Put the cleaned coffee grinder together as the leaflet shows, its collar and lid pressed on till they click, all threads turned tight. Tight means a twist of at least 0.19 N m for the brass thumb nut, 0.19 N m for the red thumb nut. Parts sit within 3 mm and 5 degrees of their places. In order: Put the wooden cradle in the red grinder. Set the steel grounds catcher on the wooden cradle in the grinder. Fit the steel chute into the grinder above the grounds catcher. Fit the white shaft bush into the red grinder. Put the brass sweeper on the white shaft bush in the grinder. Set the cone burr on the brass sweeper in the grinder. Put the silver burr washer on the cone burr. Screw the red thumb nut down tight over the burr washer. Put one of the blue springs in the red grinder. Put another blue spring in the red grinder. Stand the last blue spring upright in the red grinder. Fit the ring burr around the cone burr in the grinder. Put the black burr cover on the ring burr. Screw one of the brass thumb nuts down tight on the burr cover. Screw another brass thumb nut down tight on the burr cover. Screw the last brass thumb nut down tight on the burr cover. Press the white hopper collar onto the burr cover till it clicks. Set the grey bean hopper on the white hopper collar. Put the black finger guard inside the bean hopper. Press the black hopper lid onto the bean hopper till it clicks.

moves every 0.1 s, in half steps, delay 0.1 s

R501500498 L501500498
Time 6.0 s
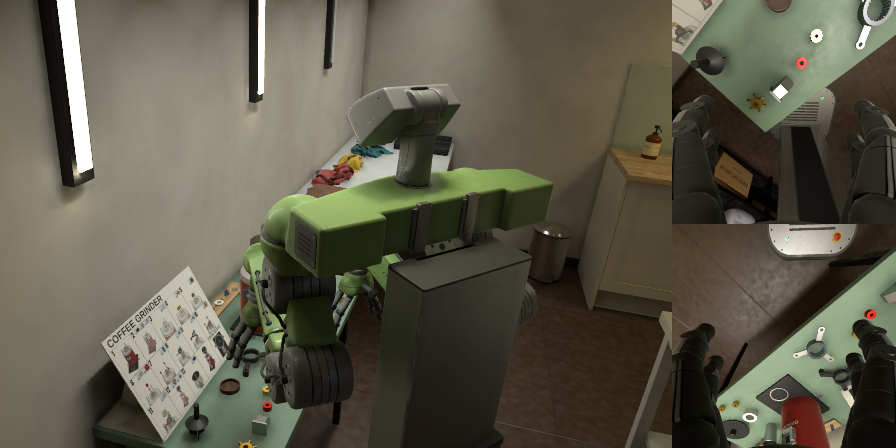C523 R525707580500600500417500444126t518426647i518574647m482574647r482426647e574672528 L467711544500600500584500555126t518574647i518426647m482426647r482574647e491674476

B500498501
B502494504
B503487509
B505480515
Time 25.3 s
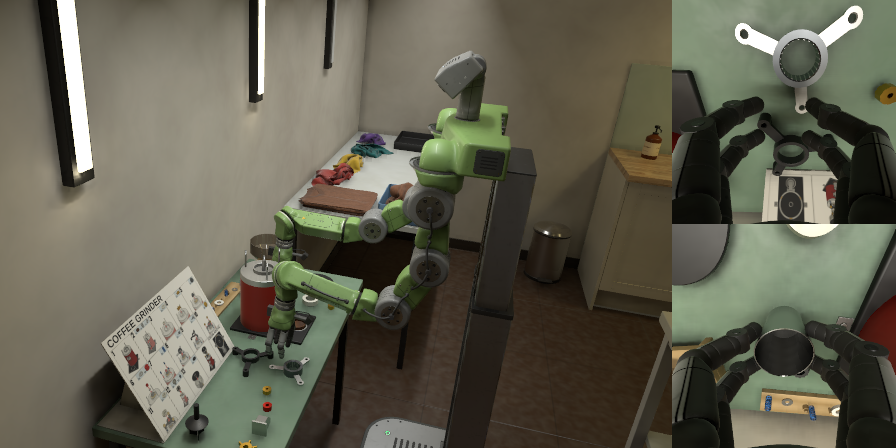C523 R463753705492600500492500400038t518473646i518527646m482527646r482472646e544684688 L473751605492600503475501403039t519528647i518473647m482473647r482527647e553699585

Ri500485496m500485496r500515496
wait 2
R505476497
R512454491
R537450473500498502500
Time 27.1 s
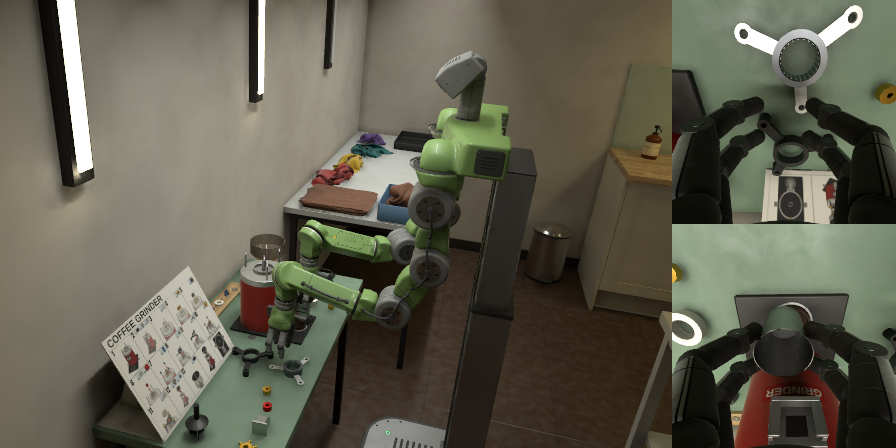C523 R486743655492600502476500403037t519473646i518526646m482527646r482473646e567693671 L473752605492600503475501403039t519528647i518473647m482473647r482527647e553699585

hold
R502498500
hold
hold
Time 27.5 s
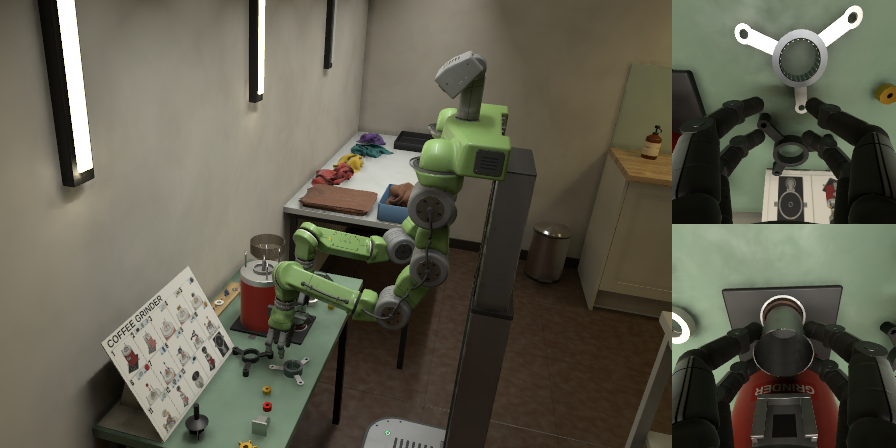C523 R484744654492600502475500403037t519473646i518526646m482527646r482473646e564692670 L473751605492600503475501403039t519528647i518473647m482473647r482527647e553699585

R502500502
R502504502
R502510502
R502514502
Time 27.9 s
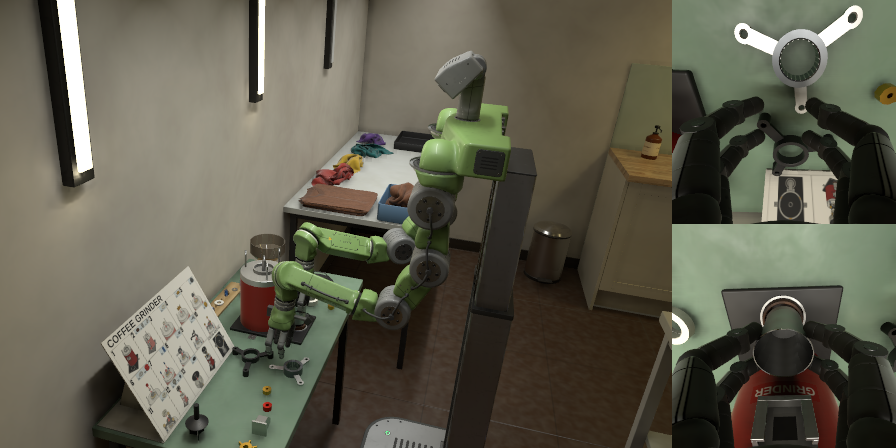C523 R484745654492600502475500403037t519473646i518526646m482527646r482473646e564693670 L473752605492600503475501403039t519528647i518473647m482473647r482527647e553699585

R502516502
R502518500500500502500
hold
hold
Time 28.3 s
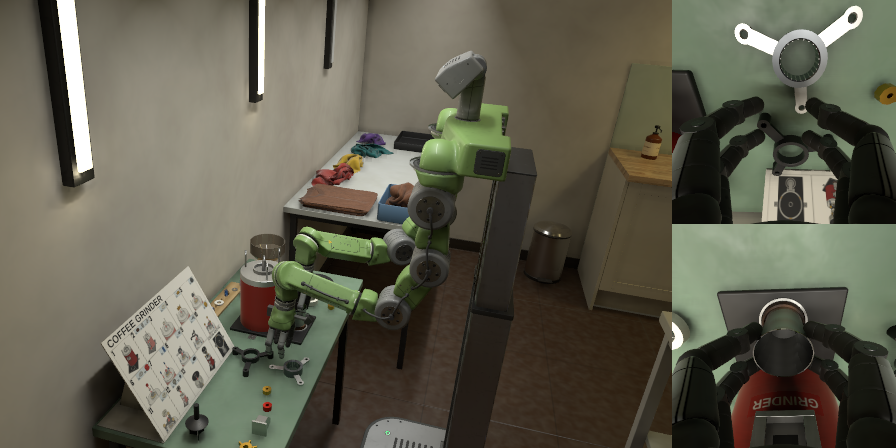C523 R484749654491600502475500403037t519473646i518526646m482527646r482473646e564693671 L473751605492600503475501403039t519528647i518473647m482473647r482527647e553699585

R502498502
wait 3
Rt500505499i500493498m500492498r500507499
Rt500499500i500499500m500499500r500501500
Ri500501500m500501500r500499500
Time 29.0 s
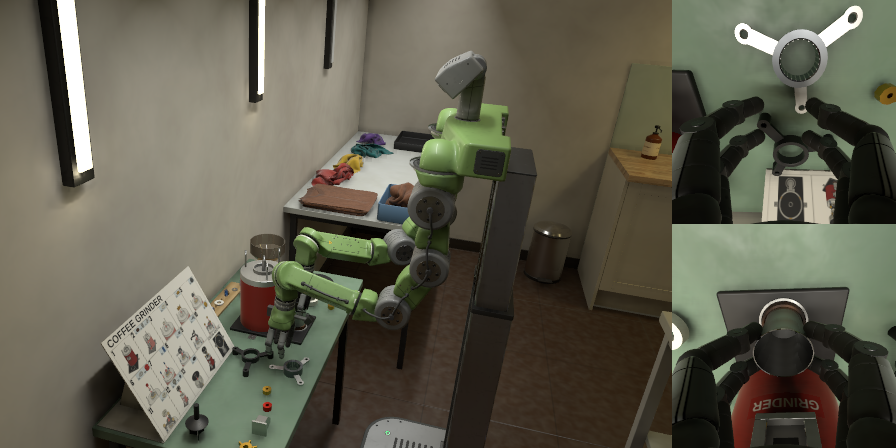C523 R484749654491600502475500403037t519473646i518526646m482527646r482472646e564694671 L473752605492600503475501403039t519528647i518473647m482473647r482527647e553699585

Rt500499500i500502500m500502500r500499500
Rt500498500i500502500m500502500r500498500
Ri500502500m500502500r500498500
Rt500498500i500502500m500502500
Ri500502500m500502500
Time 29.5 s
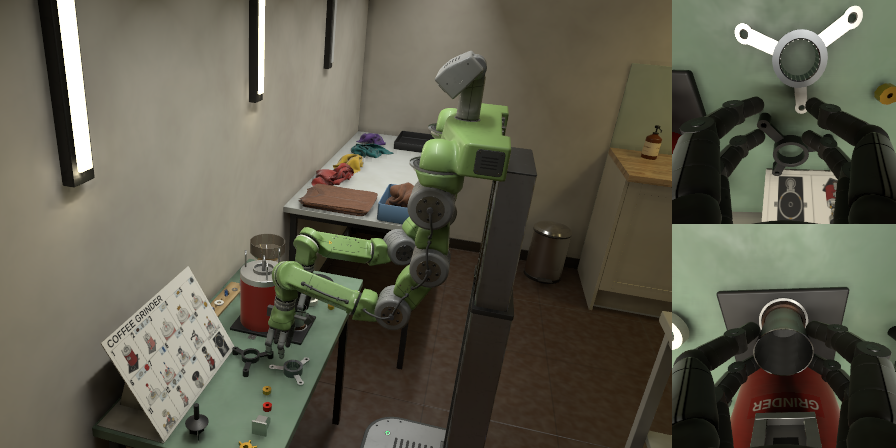C523 R484749654491600502475500403043t519470646i518529646m482530646r482470647e564694671 L473751605492600503475501403039t519528647i518473647m482473647r482527647e553699585

R502488500t500497500i500504500m500504500r500497500 L501498485500488500500
R502464500i500504500r500497500 L498498457498468500500
R507450505t500497500r500497500 L498500427498444500500
R519450510500498498500 L499500404500426500500
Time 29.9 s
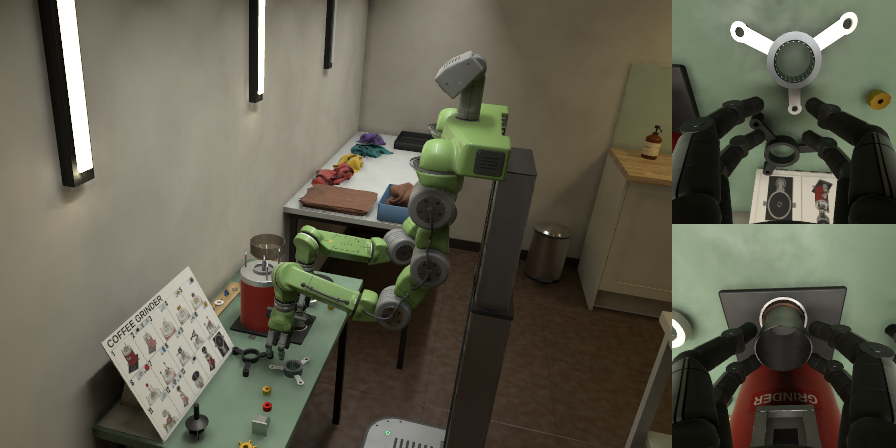C523 R484746654491600502475500403049t519467646i518532646m482533646r482467646e564693671 L473751601491600502484500401039t519528647i518473647m482473647r482527647e553699585

R529460530 L497498390500418500500
R532466558 L497498386498414500500
R534470585 L497498386498412500500
R534466603501500496500 L497496388498412500500
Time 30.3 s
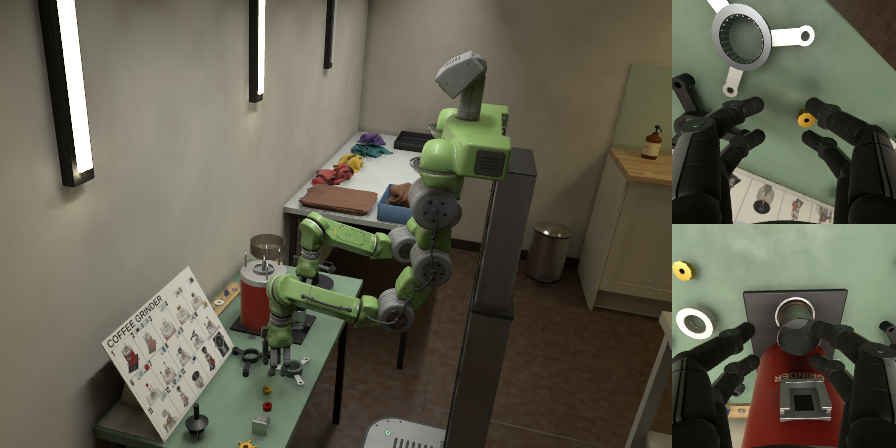C523 R489737660491600501476499403052t519466646i518534646m482534646r482466646e568692673 L472752579492600497540501408039t519528647i518473647m482473647r482527647e553699582

R532464614 L497496388498414498500
R531464618501502496500 L495498386498414498500
R529466619501502496500e510474524 L495500397498422500500e478498483
R527464617501500496500 L495500417498438500500
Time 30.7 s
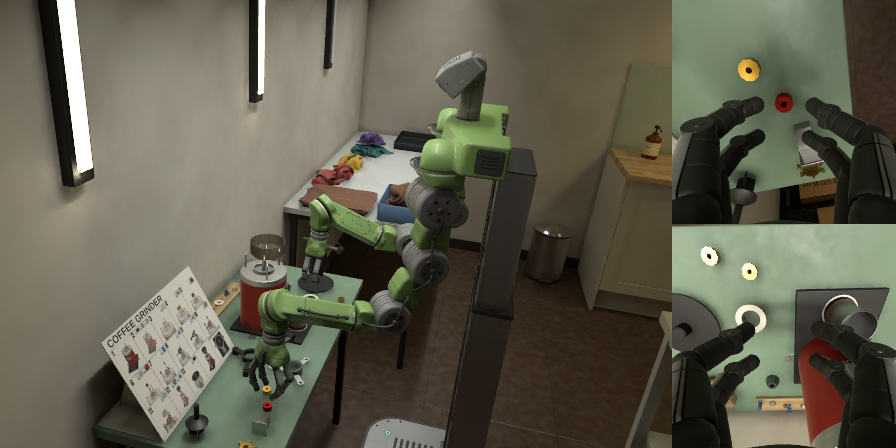C523 R495730682493600501475499403052t519466646i518534646m482534646r482466646e573690678 L471751555496600493586500449039t519528647i518473647m482473647r482527647e548699577

R527464617501500496500 L496500446498460500500
R527464617 L499498476
R524468605501500496500 L501498496498496500500
R520472586
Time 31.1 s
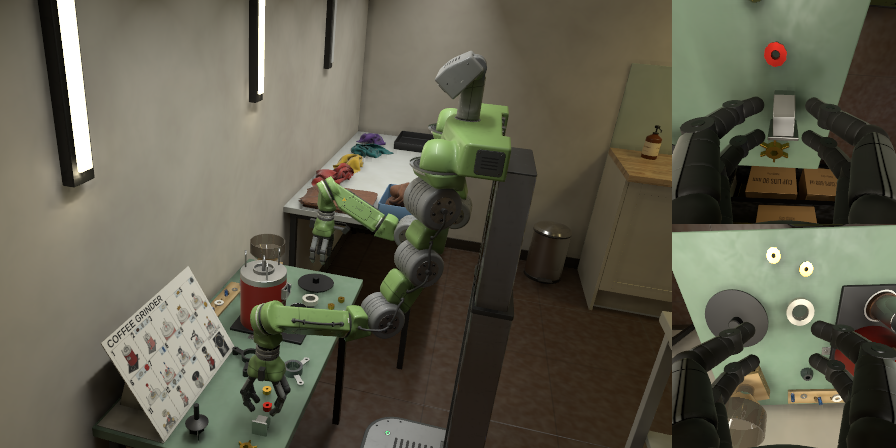C523 R500722706495600500475499403052t519465646i518534646m482534646r482466646e573685684 L470752543498600492598500479039t519528647i518473647m482473647r482527647e544698573

R513482557
R506492525
R503498505
hold
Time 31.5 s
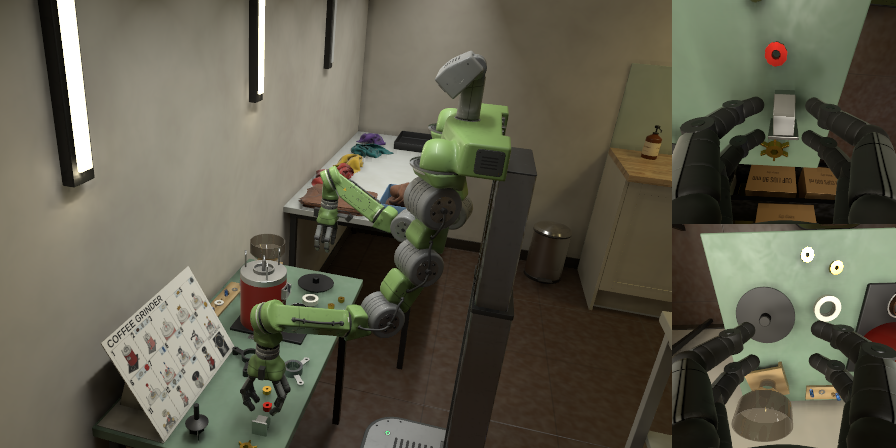C523 R503718718496600500475499403052t519465646i518534646m482534646r482466646e571681688 L470752543498600491598500479039t519528647i518473647m482473647r482527647e544698573

hold
L502498502
hold
R502500502 L503498503
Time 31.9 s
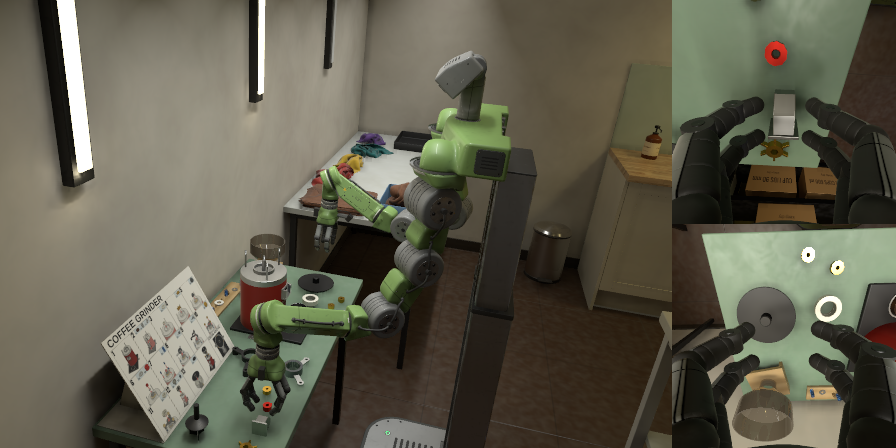C523 R503718718496600501475500403052t519465646i518534646m482534646r482466646e571681687 L470752543498600491598500479039t519528647i518473647m482473647r482527647e544698573

hold
hold
hold
L502518498502500500500
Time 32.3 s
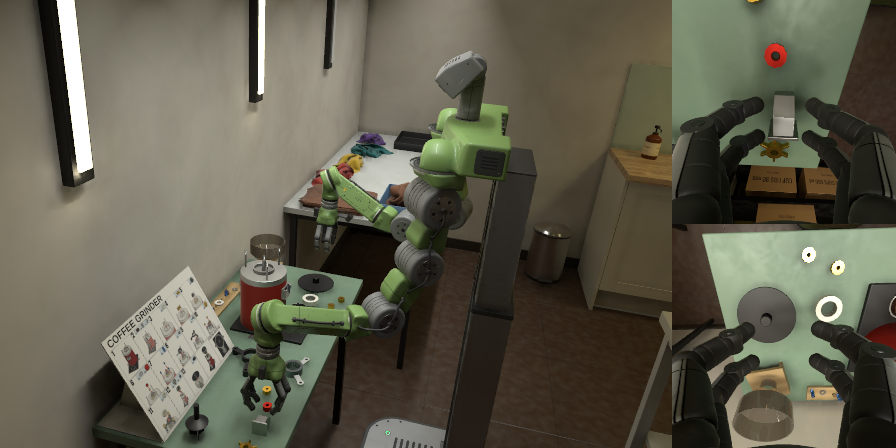C523 R503718718496600501475500403052t519465646i518534646m482534646r482466646e571681687 L470752543498600491598500479039t519528647i518473647m482473647r482527647e544698573

L502536498t500497500i500503500m500503500r500497500
L502544498t500496499i500505499m500504499r500496499
L502538500t500492498i500510497m500510497r500490497
L502522500t500498500i500502500m500502500r500498500
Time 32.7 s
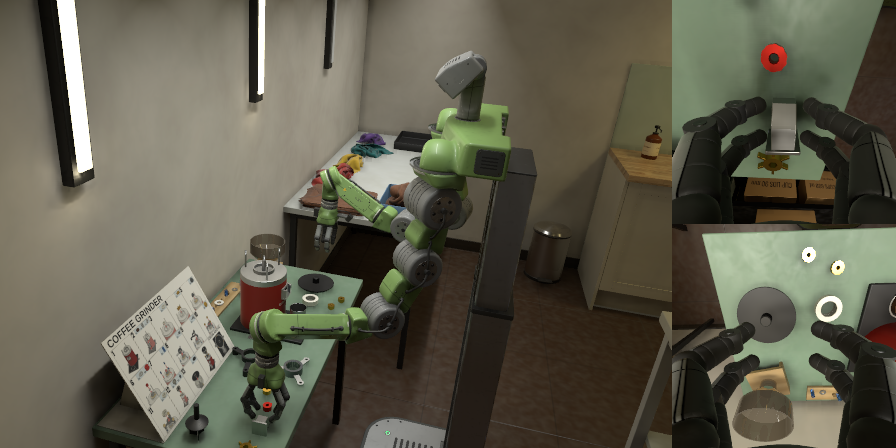C523 R503718718496600501475500403052t519465646i518534646m482534646r482466646e571681687 L470759543498600492598500479032t519524646i518476646m482476646r482524646e544698573

Lt500501501i500498501m500499501r500501501
hold
Lt500498501i500501501m500501501r500499501
Lt500494500i500505500m500504500r500495500
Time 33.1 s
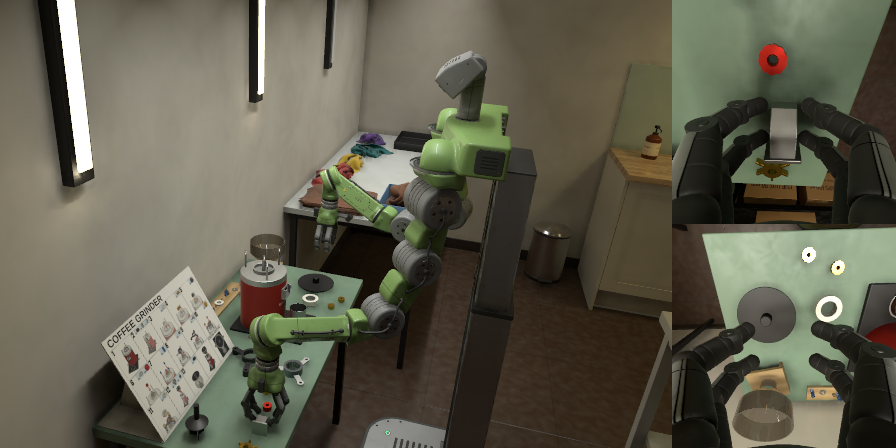C523 R503718718496600501475500403052t519465646i518534646m482534646r482466646e571681687 L470761543498600492598500479031t519524647i518477647m482477646r482523647e544699573

Lm500505500
Lt500498499i500502499m500502499r500498499
Lt500496498i500506498m500507498r500494498
Lt500492497i500511496m500512496r500488496
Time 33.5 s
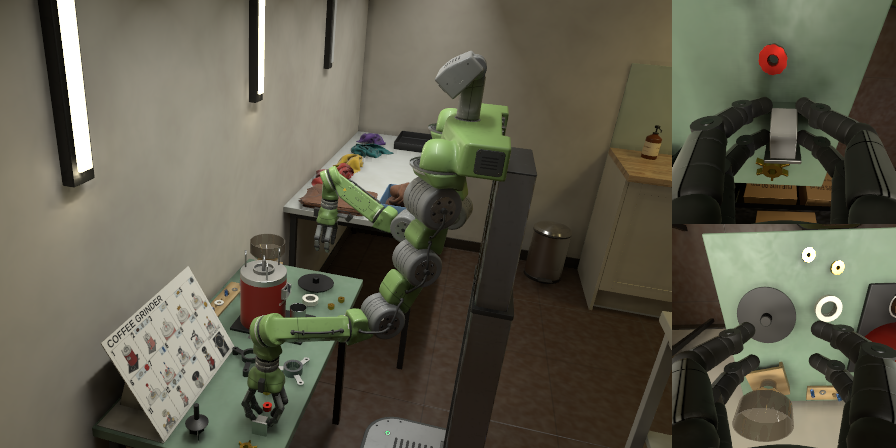C523 R503718718496600501475500403052t519465646i518534646m482534646r482466646e571681687 L470761543498600492598500479021t519518646i518481646m482479647r482520647e544699573

Lt500489496i500515494m500517494r500483494
Li500511496
Lt500496498
Lt500509504i500489506m500502501r500498501
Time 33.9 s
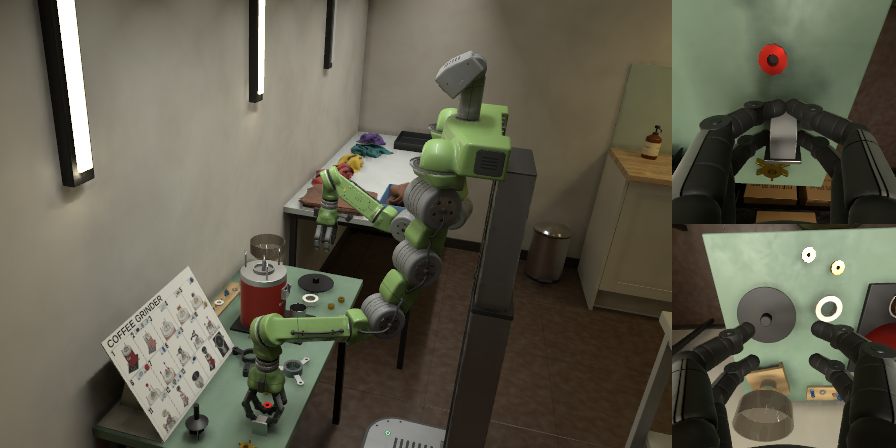C523 R503718718496600501475500403052t519465646i518534646m482534646r482466646e571681687 L470761543498600492598500479000t519508643i518494641m482481646r482519646e544699573

Li500488505m500503501
hold
Lr500496499
Lm500505499r500495499
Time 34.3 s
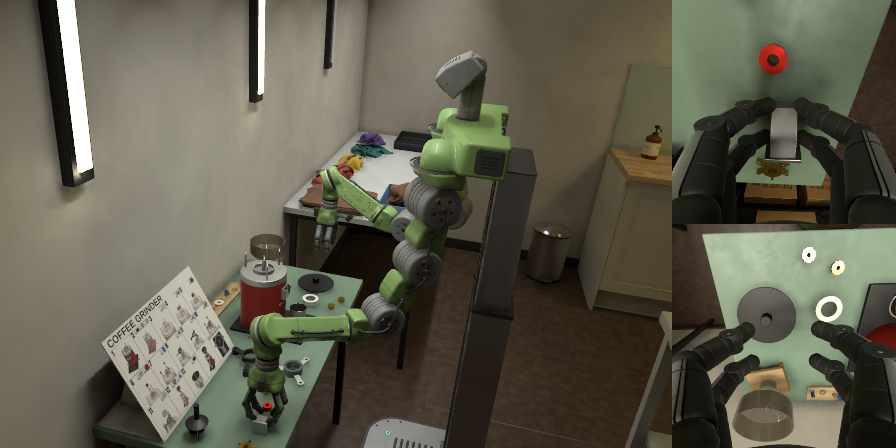C523 R503718718496600501475500403052t519465646i518534646m482534646r482466646e571681687 L470761543498600492598500479017t519517647i518484646m482480648r482520648e544699573

Lm500505498
L502502500m500506498r500494498
L502502498
Lm500506498r500493498
Lm500507498
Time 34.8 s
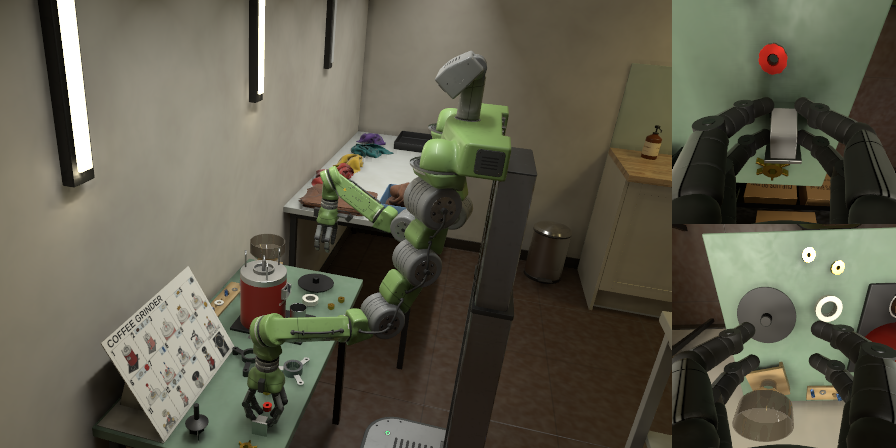C523 R503718719496600501475500403052t519465646i518534646m482534646r482466646e571681687 L470761543498600492598500479019t519517647i518483646m482480647r482520647e544699573

R502500500 Lr500493498
Lm500508498r500492498
L502490502500502500500m500508497
L503470505
L504454526500510500500m500509497r500491497
L507452556500524500500
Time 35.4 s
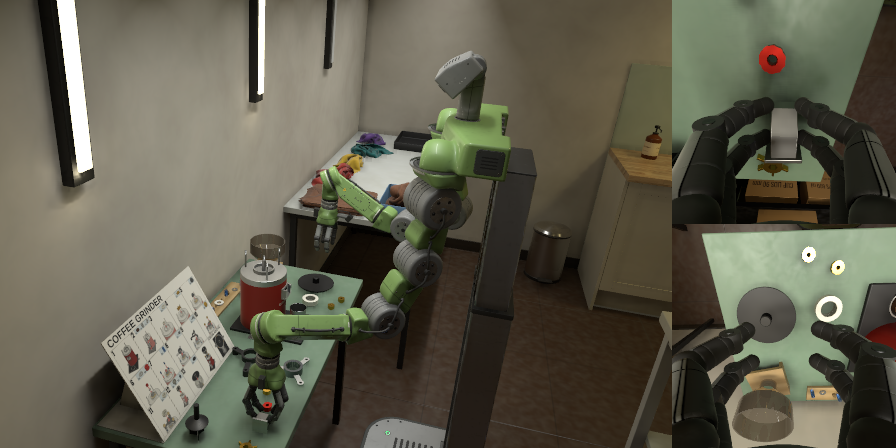C523 R503719718496600501475500403052t519465646i518534646m482534646r482466646e571681687 L470757543498600492597500478019t519517647i518483646m482481647r482520648e544699573

L511458586500536500500m500509497r500490497
L516460605502542500500m500510497r500490496
L516458615502546498500r500489496
L516458617502550498500
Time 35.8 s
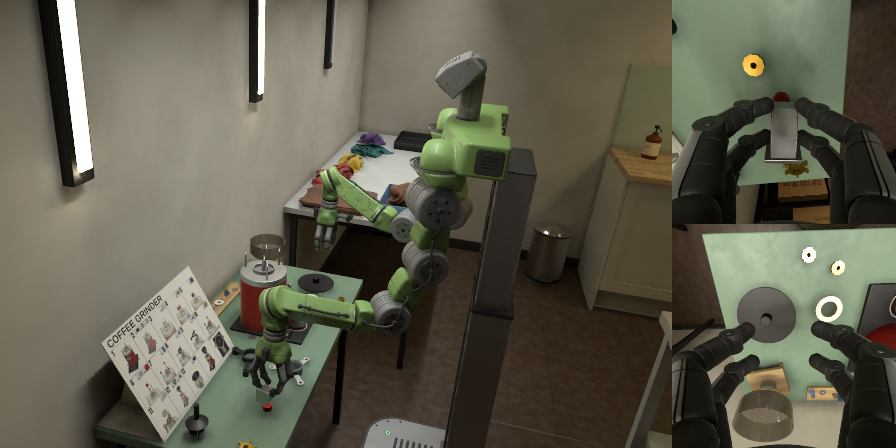C523 R503719718496600501475500403052t519465646i518534646m482534646r482466646e571681687 L472749562496600493588500453019t519517647i518483646m482481647r482519647e549699578

L516458617502550500500m500511497r500489496
L516458617502548500500m500511496
L516458617502548500500r500488496
L518458617502548500500m500512496
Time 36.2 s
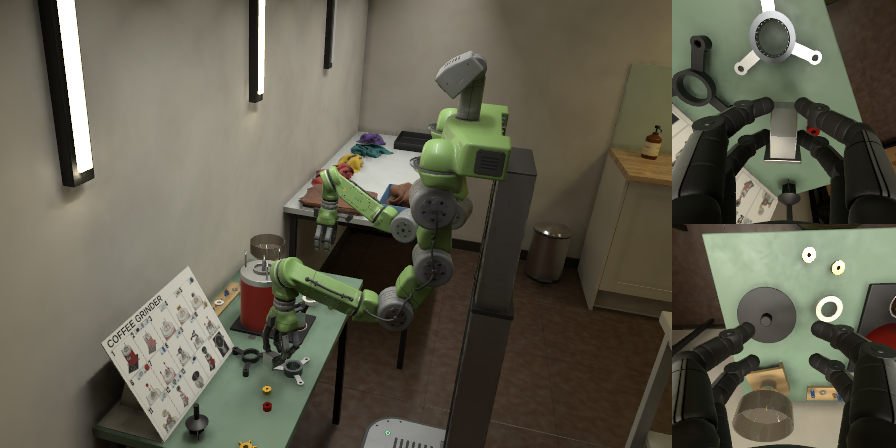C523 R503719718496600501475500403052t519465646i518534646m482534646r482466646e571681687 L475740586494600494567500426019t519517647i518483646m482481647r482519647e553699583

L518458617502550498500
L519458619502550498500m500513496r500487496
L516458617502550500500
L518460617502550500500
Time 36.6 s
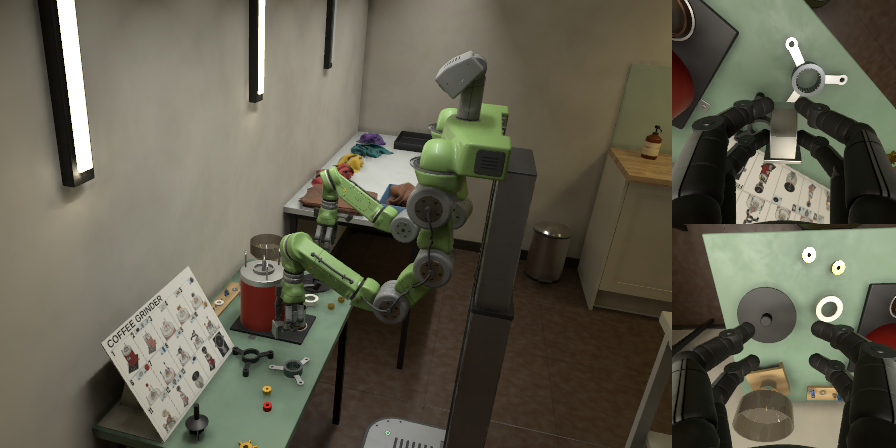C523 R503719719496600501475500403052t519465646i518534646m482534646r482466646e571681687 L479731610493600496537499407019t519517647i518483646m482481647r482519647e552696587

L518460617502550500500m500514495
L519458619502550500500r500486495
L516458617502548502500
L512462614502546502500m500515495
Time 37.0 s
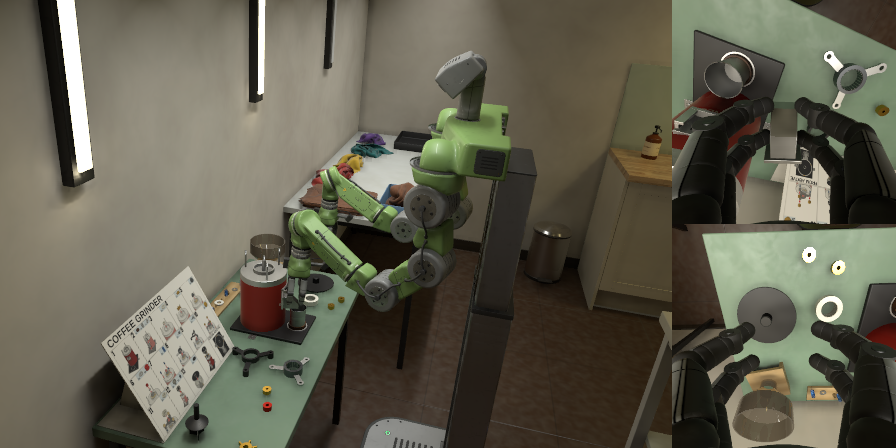C523 R503719719496600501475500403052t519465646i518534646m482534646r482466646e571681687 L483723635492600499502499400019t519517647i518483646m482481647r482519647e547691595

L506474599502540500500r500485495
L502490573502530500500
L500502543502518500500m500516495
L500502516502508502500r500484494
